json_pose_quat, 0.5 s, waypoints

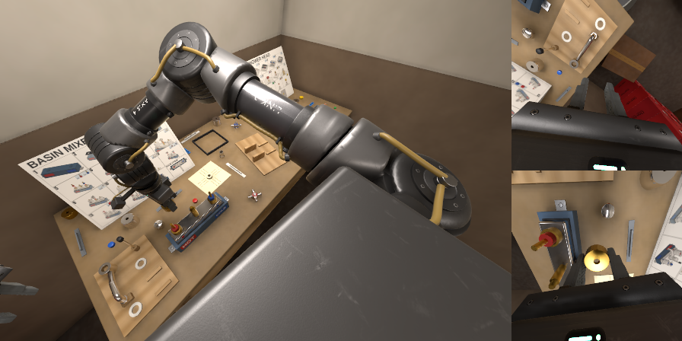R 503 9 111, 0 0 -100, 94 35 0, 40. L 401 300 232, 0 0 -100, -57 82 0, 31. Base. Camera 107 -49 644, 47 -40 -79, -65 -76 0
{"right": {"position": [0.503, 0.009, 0.111], "rotation": [0.002, 0.571, 0.821, 0.000], "gripper": 0.040}, "left": {"position": [0.401, 0.300, 0.232], "rotation": [0.003, -0.301, 0.953, 0.001], "gripper": 0.031}, "base": [0.000, 0.000, 0.000]}

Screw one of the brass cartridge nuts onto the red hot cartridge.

{"right": {"position": [0.451, 0.020, 0.154], "rotation": [0.000, 0.218, 0.976, -0.002], "gripper": 0.030}, "left": {"position": [0.401, 0.300, 0.233]}}
